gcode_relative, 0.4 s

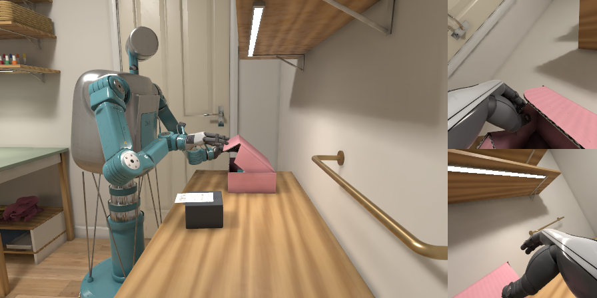R 477 -145 206, 91 35 -24, 41 -85 32, 80, tips 15 0 124, 21 94 125, 4 94 125. L 548 110 132, 97 -24 -5, -25 -94 -25, 0, tips 15 -42 123, 21 -58 125, 4 -55 123. Base. Camera 551 -1184 378, -6 98 -19, 100 6 0

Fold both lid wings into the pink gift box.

T1 G91 G1 X24.1 Y11.8 Z27.0 A-9.2 B11.0 C7.0 S79.6
T2 M100 (thumb) -0.1 2.7 0.8
T2 M100 (index) 0.0 -1.4 0.9
T2 M100 (middle) -0.1 -0.6 1.1
